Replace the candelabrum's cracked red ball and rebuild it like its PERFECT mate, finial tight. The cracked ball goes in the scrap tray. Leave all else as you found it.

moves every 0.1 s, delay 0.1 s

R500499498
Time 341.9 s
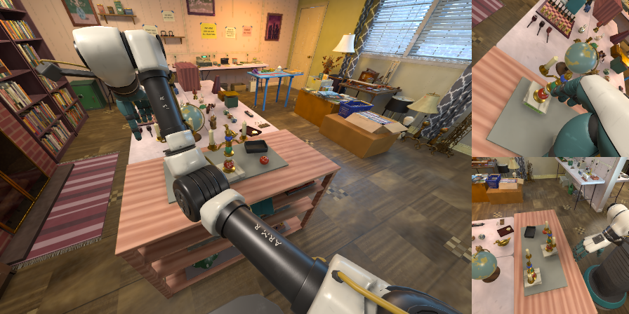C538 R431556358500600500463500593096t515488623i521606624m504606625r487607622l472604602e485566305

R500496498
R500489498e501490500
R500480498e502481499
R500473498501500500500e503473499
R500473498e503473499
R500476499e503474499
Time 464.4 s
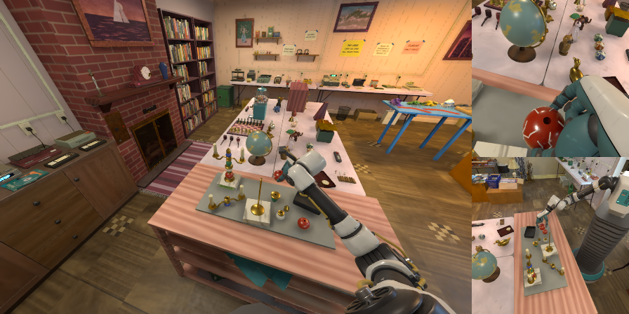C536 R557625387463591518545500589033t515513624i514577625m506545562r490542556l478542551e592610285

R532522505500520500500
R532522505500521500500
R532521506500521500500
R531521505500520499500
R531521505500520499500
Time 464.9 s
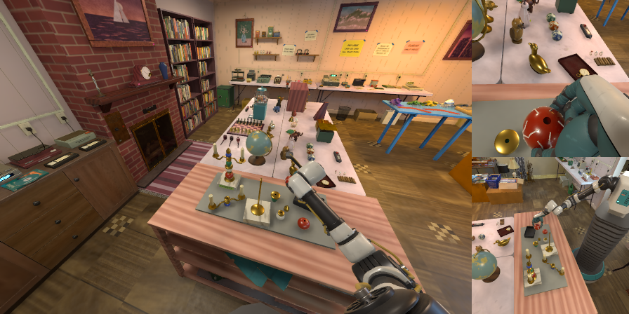C536 R574637391472591530573501568033t515513624i514577625m506545562r490542556l478542551e590614283

R531522506500520499500
R531522506500520500500
R531521506501520500500
R532521505501520500500
R532521505500520499500
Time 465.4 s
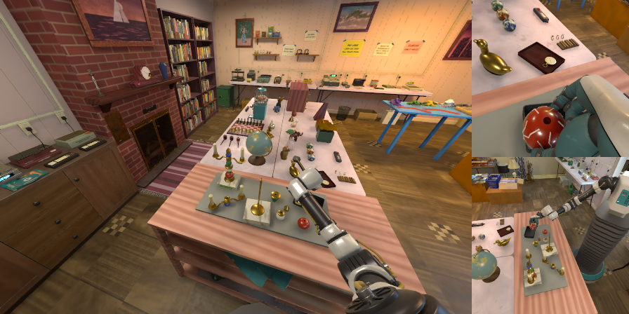C536 R591650394483591537592501539033t515513624i514577625m506545562r490542556l478542551e583617285

R532521506500521499500
R530520507500521499500
R527519505500518500500
R522515503500514500500
R515508502501510500500
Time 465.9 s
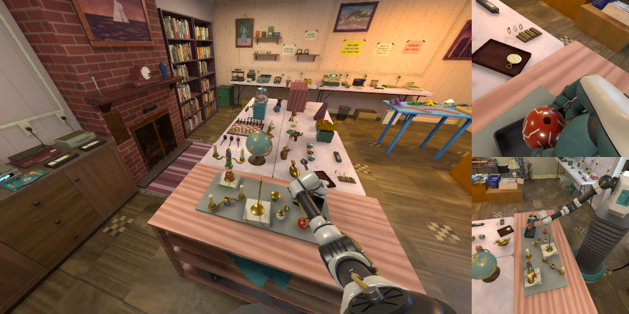C536 R607662397497592540600501507033t515513624i514577625m506545562r490542556l478542551e573617294

hold
R501497498500501499500
hold
hold
hold
hold
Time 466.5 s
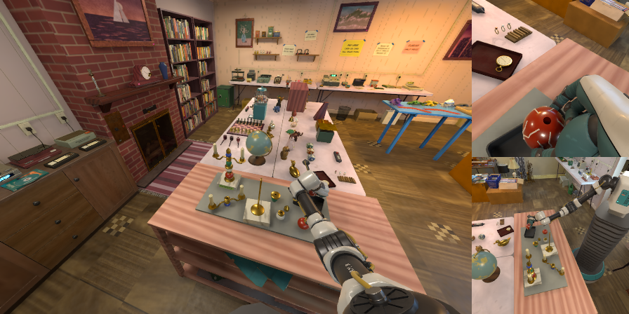C536 R610664398500592540600500501033t515513624i514577625m506545562r490542556l478542551e571615298

hold
R499496498
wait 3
R496505499
R492515500
R490524500
R492527500
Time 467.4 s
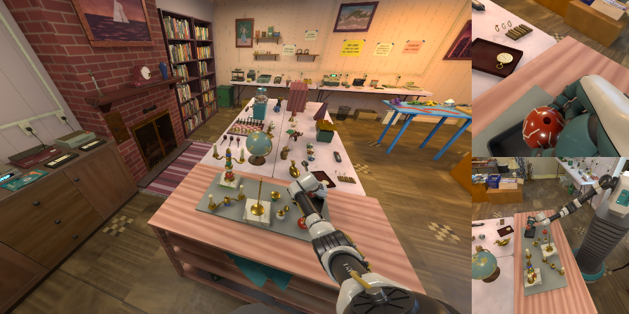C536 R608667398500592540600500501033t515513624i514577625m506545562r490542556l478542551e568616299

R495527499
R498523498
R500516498
R500510497
R499502498
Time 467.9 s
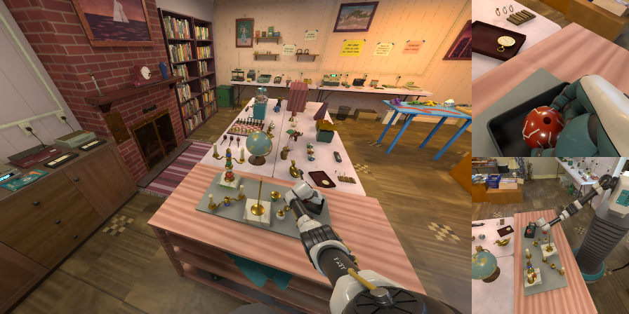C536 R606680399500592540600500501033t515513624i514577625m506545562r490542556l478542551e562615303

hold
hold
R499497498
hold
R499498498t500509499i501490499
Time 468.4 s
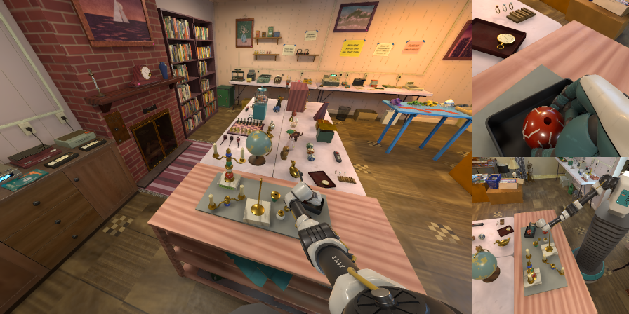C536 R606682399500591540600500501033t515513624i514577625m506545562r490542556l478542551e561614304

R500498498500501501500t499500500i500500501
Rt500498500i500502500
R500497498500499500500t500496500i500504500
Rt501491500i500511499m500499503r500499502l500499501
Ri501510500m500499506r500497503l501498505
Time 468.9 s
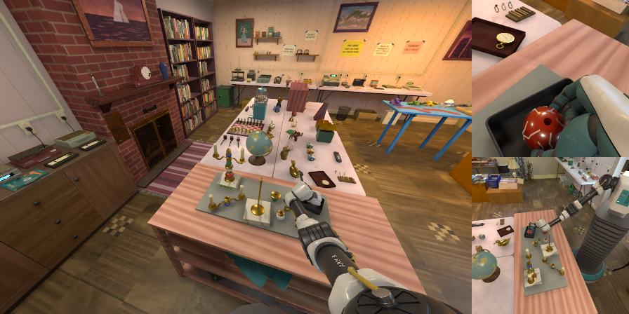C536 R606682399499592540600500501037t514510624i514580626m506545562r490542556l478542551e561614304

R499491498500501500500t501496500i501506500r500499506l500499503
R499479498m500500506l501499506
R497472493t500499500i500503500m500500506r500499503l500499504
R495475485r500500502
R490483473i500502500m500500503r500500502l500499502
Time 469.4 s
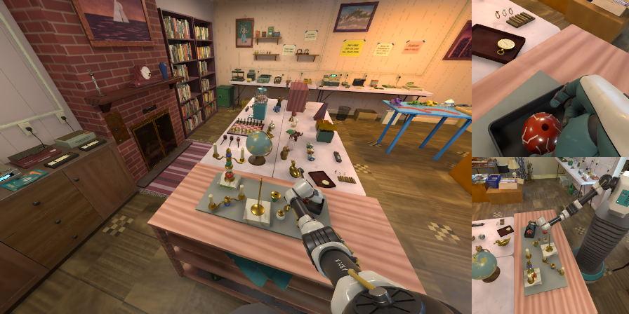C536 R606675397500591540600500500049t515503624i515590626m506544572r490540563l478540558e567618297

R484491461t500499500r500500502
R479497451r500500502
R478499446r500500502
R478500445
R478500445
